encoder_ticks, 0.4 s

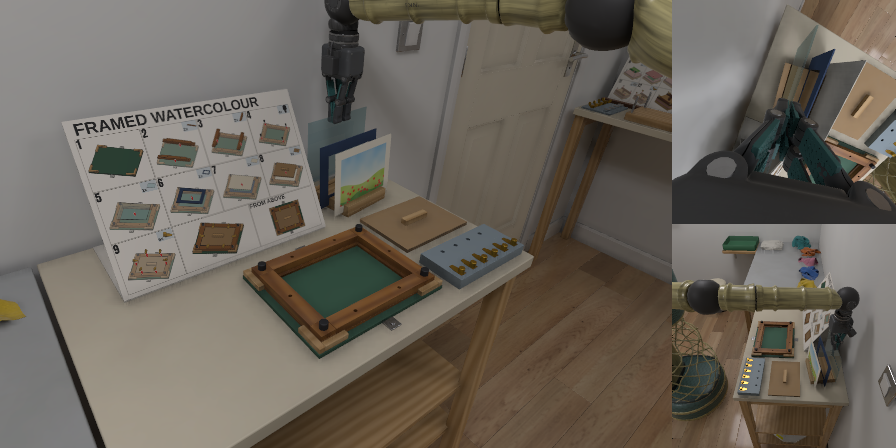R joints 104 24 56 40 120 83 -86, 1025 -345 1000, 0 0 -100, -99 -12 0, 1. Torso joints 627. Camera 289 323 1316, 63 -58 -52, -65 -76 5
3233,2316,2685,2504,3414,2992,1068,1,627

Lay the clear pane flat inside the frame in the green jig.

3290,2298,2690,2466,3427,3070,1053,0,626
